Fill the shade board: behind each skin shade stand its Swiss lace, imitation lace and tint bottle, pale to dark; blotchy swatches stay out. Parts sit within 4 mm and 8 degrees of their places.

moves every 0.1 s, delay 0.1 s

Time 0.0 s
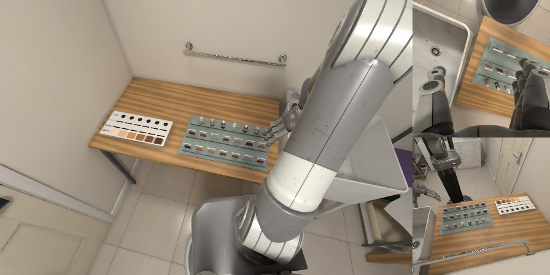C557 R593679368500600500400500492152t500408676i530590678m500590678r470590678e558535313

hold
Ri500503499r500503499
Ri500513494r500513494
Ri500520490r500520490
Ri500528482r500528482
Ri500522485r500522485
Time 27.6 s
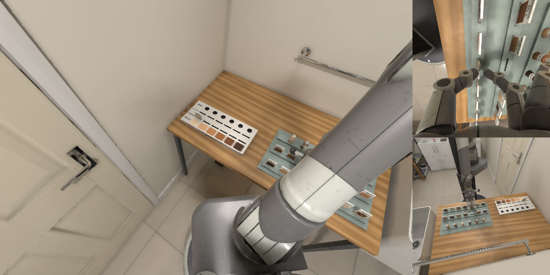C557 R609697330506599510556489582010t500482676i530622659m500516678r470619662e578537300

hold
hold
R500500501
R500501501
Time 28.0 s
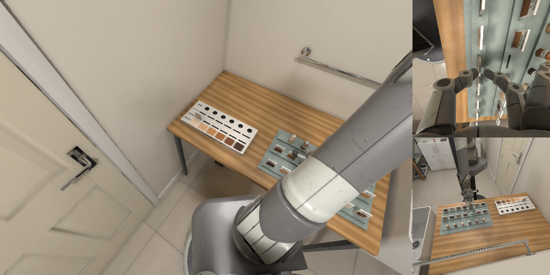C557 R610698329506599509556489582010t500482676i530622659m500516678r470619662e578537300

R500506500
R499511499
R499514500
R500513500
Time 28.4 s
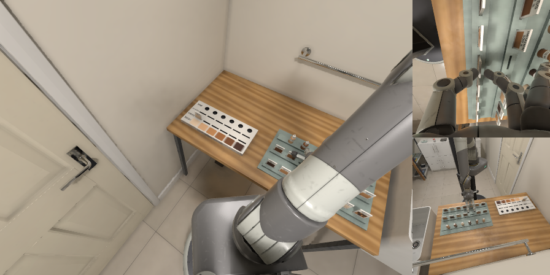C557 R610701329506599509556489582010t500482676i530622659m500516678r470619662e581540302

R500507500
R500502499
hold
hold
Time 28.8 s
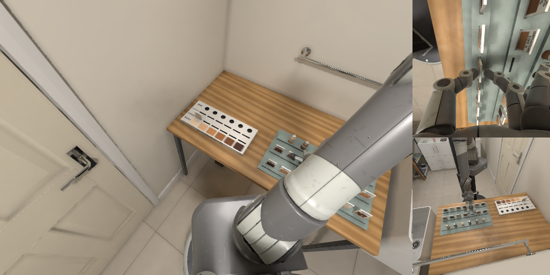C557 R610704329506599509556489582010t500482676i530622659m500516678r470619662e583541303

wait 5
Rt500505500i500503497m500496500
hold
Rm500496500
Rt500505500i500503497m500495500
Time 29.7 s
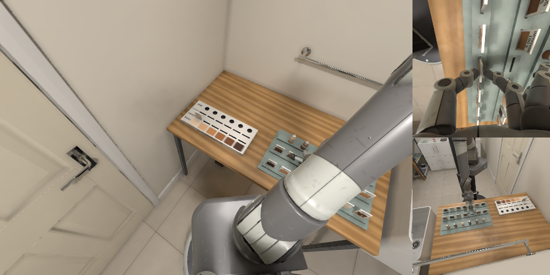C557 R610704329506599509556489582004t500486676i530622660m500513678r470619662e583541303

Rt500501500m500499500
Rt500505498i500501499m500491496r500504496
Rt500510495i500498502m500483492r500501500
Rt500513493i500494505m500479489r500496503
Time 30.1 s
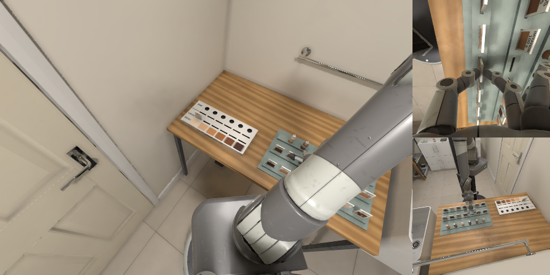C557 R610704329506599509556489582000t500487676i530620661m500511678r470618663e583541303

R499495500i500492506m500480490r500494504
R499487500t500513494i500492506m500479490r500492506
R500474500i500493505r500492505
R499461501i500494504r500492505
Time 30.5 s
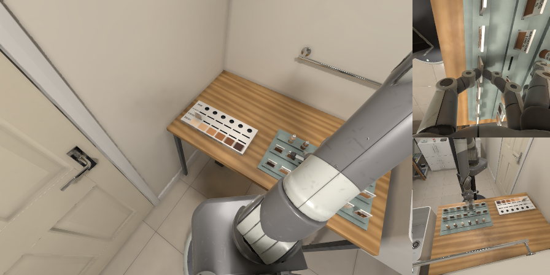C557 R609698329506599509556489582000t500488675i530611668m500510677r470611668e578537300

R491455508i500495503r500493504
R479457519r500492504
R466468531i500496502r500492504
R457484537i500495502r500493504
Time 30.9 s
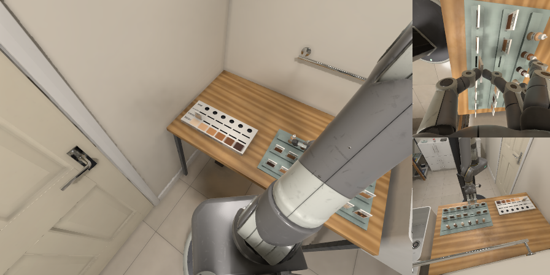C557 R601680337507599510556488582000t500488675i530606671m500510677r470601673e560527294

R452496538i500495503r500494503
R450500537i500495503r500495502
R449500536i500494503r500497501
R450500537i500497501
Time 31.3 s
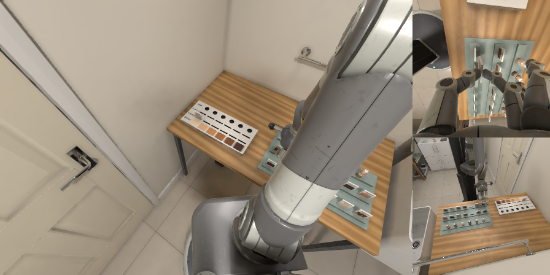C557 R579679353507599509557489582000t500488675i530599675m500510677r470595676e549527300

R452500538
R452500538i500498500
R451500539
R451501538
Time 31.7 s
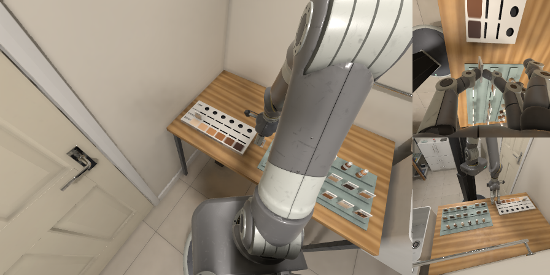C557 R558679370507599509557489582000t500488675i530596676m500510677r470594676e539530308

R452502538
R452503538
R452504538
R452506538
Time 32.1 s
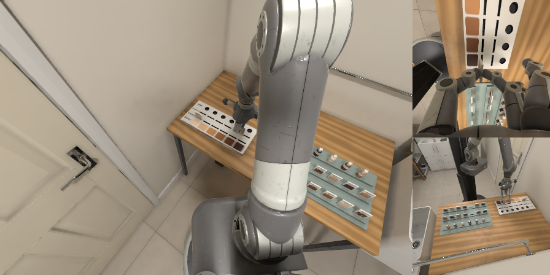C557 R536681387507599509557489582000t500488675i530595676m500510677r470594676e529536318

R452508538
R453511538501500500500
R454514537
R455517536
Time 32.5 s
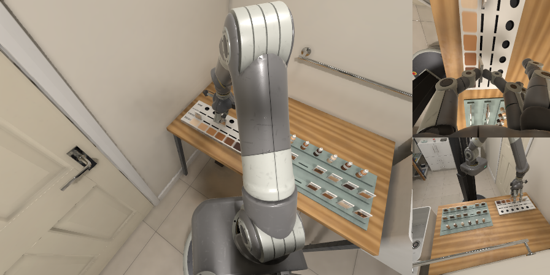C557 R516685404507599508557489582000t500488675i530595676m500510677r470594676e517546329

R460520532
R468522525
R479522517
R490519509
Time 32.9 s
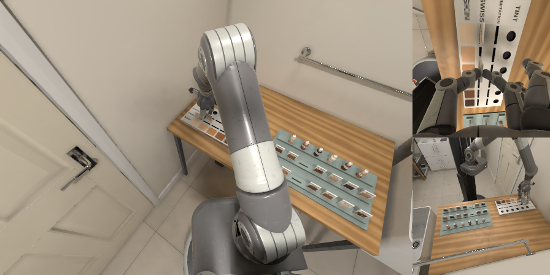C557 R501695415507599508557489582000t500488675i530595676m500510677r470594676e509559338

R498513503
hold
hold
hold
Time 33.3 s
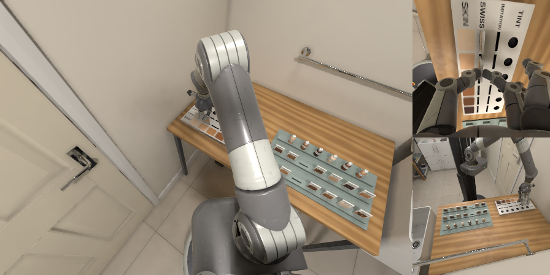C557 R500698416507599509557489582000t500488675i530595676m500510677r470594676e508561340

hold
hold
R500501502
R499503504
R499503503
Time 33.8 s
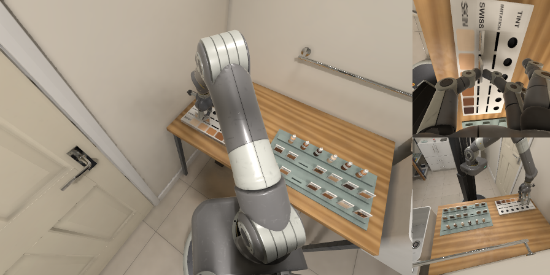C557 R500699417507599509557489582000t500488675i530595676m500510677r470594676e508562340

R500503500
R501505499
R501508500
R500509501
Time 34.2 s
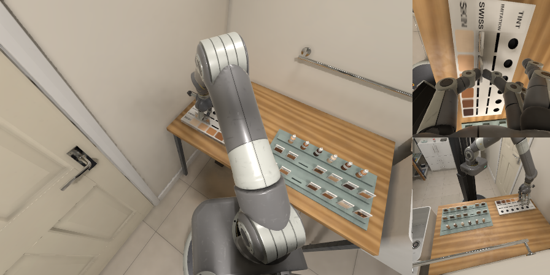C557 R500701417507599509556489582000t500488675i530595676m500510677r470594676e508563341

R500508500
R500505499
hold
hold
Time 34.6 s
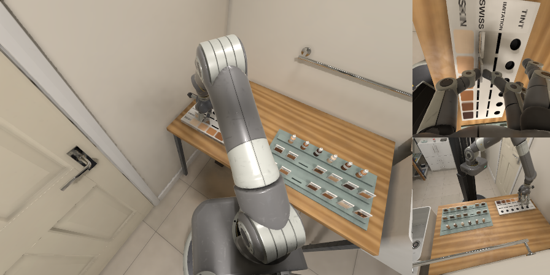C557 R500703417507599509557488582000t500488675i530595676m500511677r470594676e508565342

hold
Rt500506498m500489496
Rt500499500m500499500
Rt500498500m500501500
Rt500497500m500503500
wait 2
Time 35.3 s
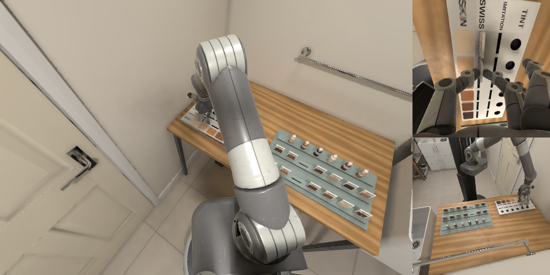C557 R500704417507599509557489582005t500485675i530595676m500514678r470594676e508565342

Rt500499500i500504498m500501500r500504498
Rt500498500i500516491m500502500r500516492
R500494500t500498500i500520489r500517491
R500483500t500498500i500517490r500516490
R512479493i500512491r500514490
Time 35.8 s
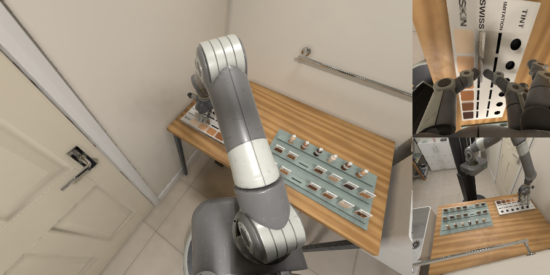C557 R500702417507599509557488582008t500483675i530611667m500515678r470609669e508563341

R532484481i500510492r500513490
R548491472i500508493r500510492
R554495469i500505496
R555497468i500503498
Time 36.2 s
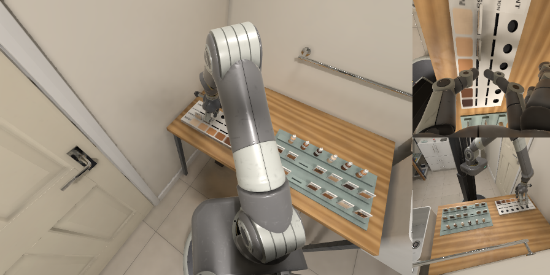C557 R515696408506599510556488582010t500483675i530622658m500516678r470623659e518552335

R555499468r500501499
R556500467
R556500467
R555499467
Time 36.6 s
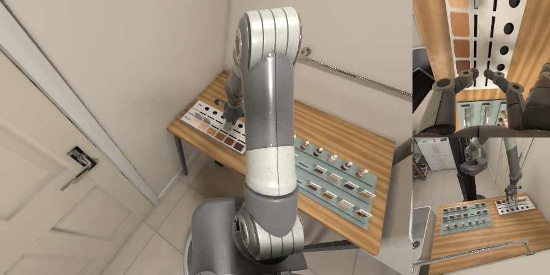C557 R540695394506599510556488582010t500483675i530625657m500516678r470624657e532545330

R555500468
R555500468
R555500468
R555500467
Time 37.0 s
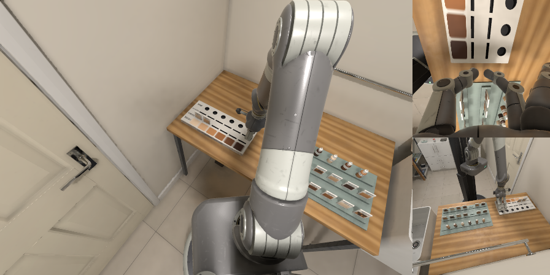C557 R564695379506599510556488582010t500483675i530625657m500516678r470624657e547541324

R556500467
R556500467
R555500468
R555500468
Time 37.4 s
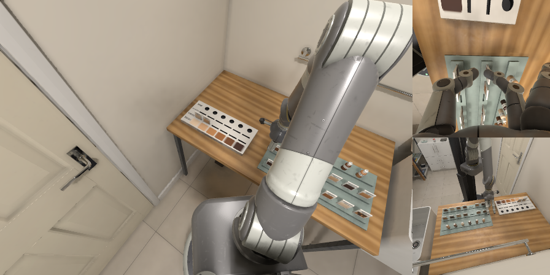C557 R589695365506599510556488582010t500483675i530625657m500516678r470624657e564539316

R555500468
R555500467
R555500467
R555500468
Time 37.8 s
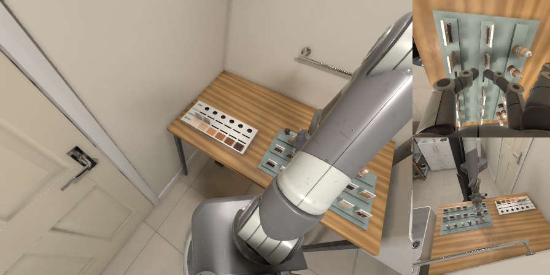C557 R613695350506599510556489582010t500483675i530625657m500516678r470624657e579540305

R556500467e533507473
R555500468e531508473
R555500467e529510474
R555500468
